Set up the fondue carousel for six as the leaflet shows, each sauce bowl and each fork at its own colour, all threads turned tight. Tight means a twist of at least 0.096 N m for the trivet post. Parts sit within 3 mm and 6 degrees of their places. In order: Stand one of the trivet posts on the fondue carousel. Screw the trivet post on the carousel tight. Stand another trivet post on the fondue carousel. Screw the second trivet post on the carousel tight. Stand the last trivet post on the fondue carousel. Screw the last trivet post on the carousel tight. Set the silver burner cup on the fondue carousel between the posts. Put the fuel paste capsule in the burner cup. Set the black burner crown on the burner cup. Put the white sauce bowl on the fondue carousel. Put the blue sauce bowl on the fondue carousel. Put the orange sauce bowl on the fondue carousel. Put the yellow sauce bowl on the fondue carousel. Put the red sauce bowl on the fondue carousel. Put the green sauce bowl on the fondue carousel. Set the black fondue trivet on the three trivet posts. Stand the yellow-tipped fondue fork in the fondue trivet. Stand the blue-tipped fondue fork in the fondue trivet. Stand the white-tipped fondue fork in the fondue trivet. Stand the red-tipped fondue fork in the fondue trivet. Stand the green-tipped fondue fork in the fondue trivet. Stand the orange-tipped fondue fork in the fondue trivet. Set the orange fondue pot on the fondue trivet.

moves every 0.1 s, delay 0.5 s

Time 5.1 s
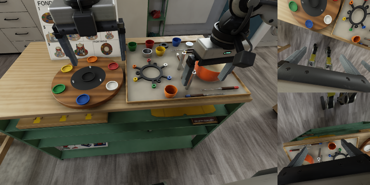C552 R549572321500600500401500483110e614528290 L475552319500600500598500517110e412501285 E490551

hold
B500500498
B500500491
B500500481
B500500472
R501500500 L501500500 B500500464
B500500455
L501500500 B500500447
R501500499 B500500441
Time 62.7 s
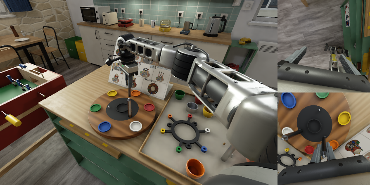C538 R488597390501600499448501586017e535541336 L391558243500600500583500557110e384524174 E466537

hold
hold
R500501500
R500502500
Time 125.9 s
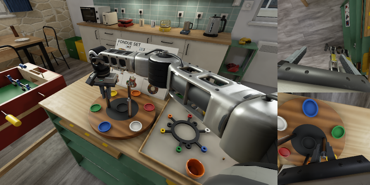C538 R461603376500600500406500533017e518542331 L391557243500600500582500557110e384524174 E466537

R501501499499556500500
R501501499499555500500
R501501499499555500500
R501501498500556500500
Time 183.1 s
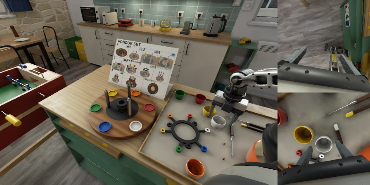C538 R593617350500600500578500437076e613525291 L391557243500600500583500557110e384524174 E466537

R500500500500500501460
R500500500500500501460
R500500500500500500460
R500500500500500500490
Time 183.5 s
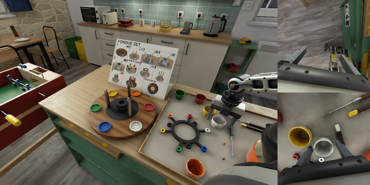C538 R593620350500600500578500437076e613526293 L391557243500600500583500557110e384524174 E466537

R500500500500500500490
R500500500500500500490
hold
hold
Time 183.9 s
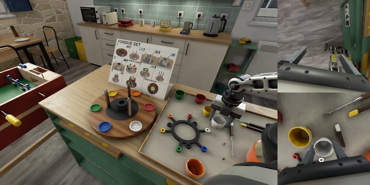C538 R593620350500600500578500438057e613526293 L391557243500600500582500557110e384524174 E466537

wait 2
R500490500
R497481500e504498490
R483476499500499500500e503500493
R467476498500497500500
R453480498499495500500
R444486497499493500500
R441491497500491500500
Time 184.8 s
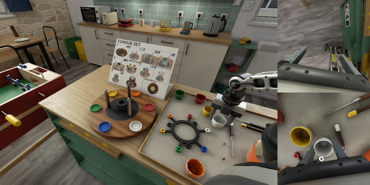C538 R591614350500600500578501438057e613525291 L391557243500600500582500557110e384524174 E466537

R441494497500491500500
R441495497500491500500
R441495497500492500500
R441495497500493500500
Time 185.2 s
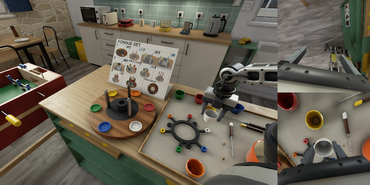C538 R570607349500600500583500445057e612527294 L391558243500600500582500557110e384524174 E466537

R441495496500493501500
R441496496500492501500
R440496497500491500500e459516534
R440499497500491500500e455513532
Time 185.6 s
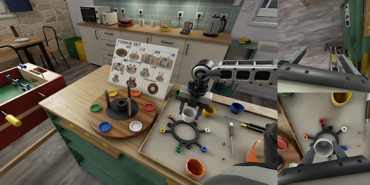C538 R548605348500600500589500455057e605533307 L391558243500600500582500557110e384524174 E466537

R442502497500491500500
R448508497500493500500
R457513498500496500500
R475517498500498501500
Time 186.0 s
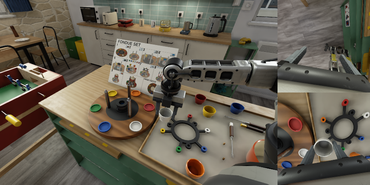C538 R522603346500600500594500465057e589541322 L391557243500600500582500557110e384524174 E466537

R491517499
R499511500
hold
hold
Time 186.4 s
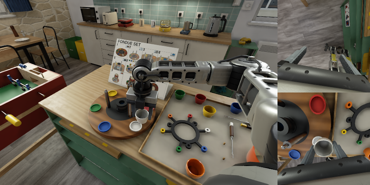C538 R500606345501600499597499475057e570547331 L391557243500600500582500557110e384524174 E466537

hold
hold
hold
hold
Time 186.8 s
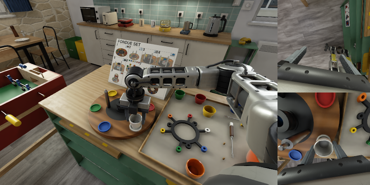C538 R497611345500600500597500476057e568549332 L391557243500600500583500557110e384524174 E466537

R500501500
R499502500
R499504500
R500505500
R500506500
R500506500
R500506500
R500506500
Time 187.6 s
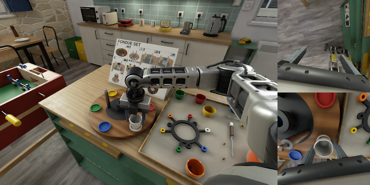C538 R497611345500600500597500476057e568549332 L391557243500600500582500557110e384524174 E466537

hold
R500501499
hold
hold
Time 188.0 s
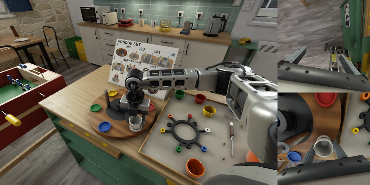C538 R497614345500600500597500476057e567550331 L391557243500600500582500557110e384524174 E466537

R500501500
hold
hold
R500501500500500500514
hold
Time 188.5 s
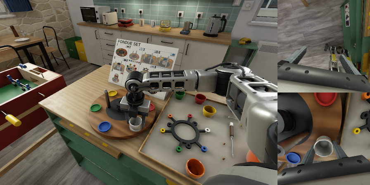C538 R497615345500600500597500476057e567550332 L391557243500600500582500557110e384524174 E466537

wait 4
R500490500
R500477500
R502462501
R507454502
R525460505500502500500
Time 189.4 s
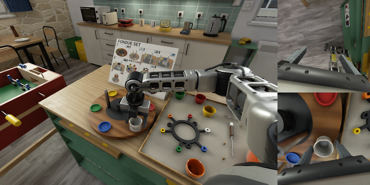C538 R497615345500600500597500476071e567551331 L391557243500600500582500557110e384524174 E466537

R545474509500505500500
R557489512500506500500
R561499513499506499500
R562503514499506499500
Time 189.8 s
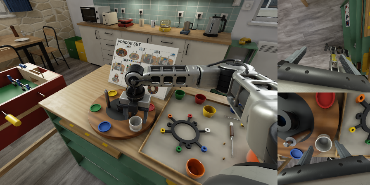C538 R498603345499600500597501476071e570545332 L391557243500600500582500557110e384524174 E466537

R562504514500506500503
R562504513500506500500
R562503513500506499500
R562503514500506499500
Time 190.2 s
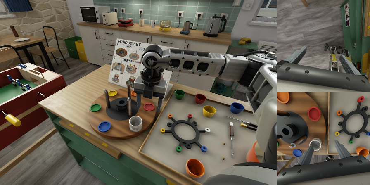C538 R517594349499600500595501469071e588540323 L391557243500600500583500556110e383524174 E466537

R562503514500506500500
R562503513500506500500
R562504513500506500500e512493481
R562504513500506499500e508497486
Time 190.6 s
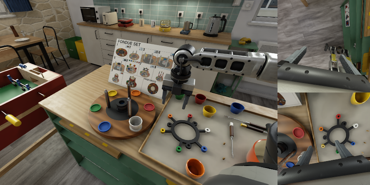C538 R544595355499600500592500461074e603534310 L391557243500600500582500557110e384524174 E466537

R562503514501506499500e506498489
R562503513501507499500
R561504514500507500503
R561507514500507500500
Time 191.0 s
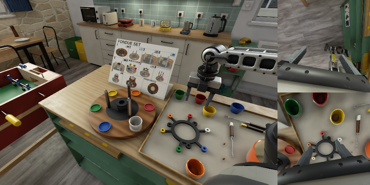C538 R575597361499600499588500452074e609529300 L391557243500600500582500557110e384524174 E466537

R560509513500507499500
R555513512500506499500
R546518510
R528520507501502499500
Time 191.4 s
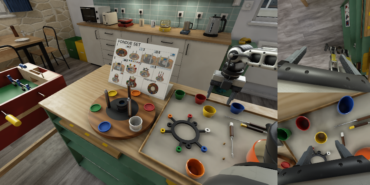C538 R602599367499600500582500443077e611529297 L391557243500600500582500557110e384524174 E466537

R511519503
R502512501
R500505501
hold
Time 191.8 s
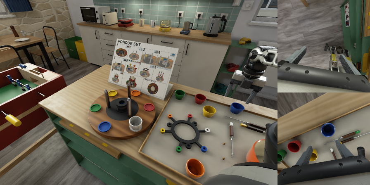C538 R623603372499600499577500437077e606533305 L391557243500600500583500557110e384524174 E466537

hold
hold
hold
hold
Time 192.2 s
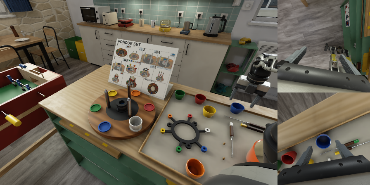C538 R628609373500600500577500436077e604535308 L391557243500600500582500557110e384524174 E466537

R500507500
R500515501
R500520501
R500519501
R500515500
R500511500
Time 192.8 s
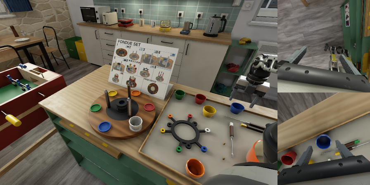C538 R628610373500600500577500436077e604535308 L391557243500600500582500557110e384524174 E466537

hold
hold
R500500500
R500500500500500500460
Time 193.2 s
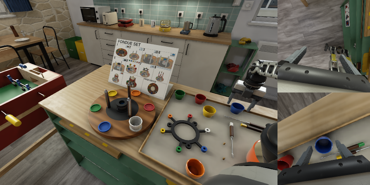C538 R628618373500600500577500436077e601538311 L391557243500600500583500556110e384524174 E466537

R500500500500500500460
R500500500500500500460
R500500500500500500490
R500500500500500500490
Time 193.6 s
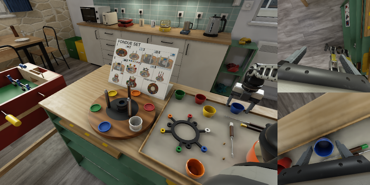C538 R628620373500600500577500436077e601539311 L391557243500600500582500557110e384524174 E466537

R500500500500500500490
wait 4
R500490500
R497479499
R482473496499499501500
R464471494499498501500
R451473492500497500500
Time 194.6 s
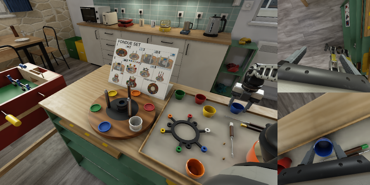C538 R628619373500600500577500436056e601539311 L391557243500600500582500557110e384524174 E466537

R444476490500496500500
R441479489500495500500e509496486
R440481489500494501500
R440482490499495501500
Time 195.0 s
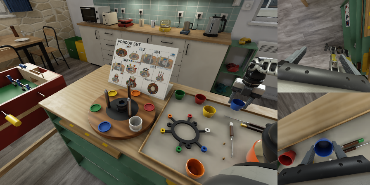C538 R621609372500600500578500437056e606533305 L391557243500600500582500557110e384524174 E466537

R440483489499496500500
R439484490499495501500
R440483489499495501500
R440483489499496501500
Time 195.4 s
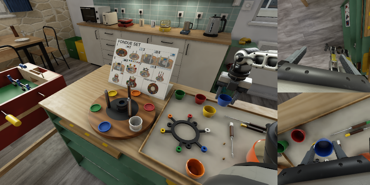C538 R596600368500600501582500443056e610530298 L391557243500600500582500557110e384524174 E466537

R440483490500496500500
R440482490500496500500
R440482490500496500500
R441483489500495500500
